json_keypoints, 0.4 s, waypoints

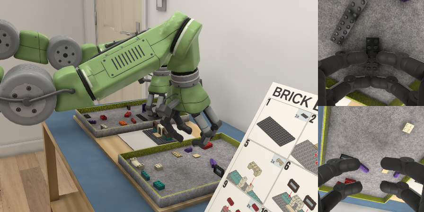R 523 -230 101, 22 10 -97, -43 90 0, 24, tips 18 -20 130, 18 20 130, -18 20 131, -18 -20 131. L 632 140 21, 0 0 -100, 83 56 0, 10, tips 19 14 131, 18 -12 131, -18 -6 129, -18 6 129. Base. Camera 113 -865 425, 43 85 -31, 89 -45 1
{"right": {"points": [496.6, -242.1, 217.0, 532.7, -249.7, 100.7, 513.8, -209.4, 100.7], "thumb": [18.4, -20.4, 130.2], "index": [18.4, 20.0, 130.5], "middle": [-18.4, 19.7, 130.8], "ring": [-18.4, -20.2, 130.5]}, "left": {"points": [631.5, 140.4, 141.4, 644.0, 148.6, 21.4, 619.3, 132.0, 21.4], "thumb": [18.6, 13.6, 131.1], "index": [18.4, -12.1, 131.0], "middle": [-18.4, -5.8, 129.2], "ring": [-18.4, 6.2, 129.2]}, "base": [0.0, 0.0, 0.000]}

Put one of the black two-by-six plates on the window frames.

{"right": {"points": [496.5, -242.2, 217.1, 532.6, -249.7, 100.8, 513.7, -209.5, 100.8], "index": [18.4, 19.6, 130.4], "middle": [-18.4, 19.0, 130.4], "ring": [-18.4, -19.5, 130.4]}, "left": {"points": [631.6, 139.9, 164.8, 640.1, 145.3, 44.8, 623.5, 134.1, 44.8], "thumb": [18.6, 7.0, 127.5], "index": [18.4, -2.0, 125.6], "middle": [-18.4, -0.5, 126.1], "ring": [-18.4, 0.3, 126.1]}, "base": [0.1, 0.0, 0.000]}
